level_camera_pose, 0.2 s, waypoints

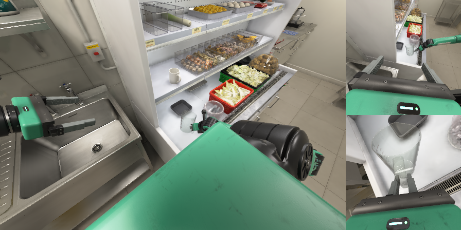R 150 720 471, -33 82 46, 93 22 29, 22. L -285 270 238, 56 51 65, 72 9 -69, 110. Camera 865, 0 77 63, 100 0 0
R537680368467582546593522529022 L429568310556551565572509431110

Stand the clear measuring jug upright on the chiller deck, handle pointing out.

R542685369461574555589514544000
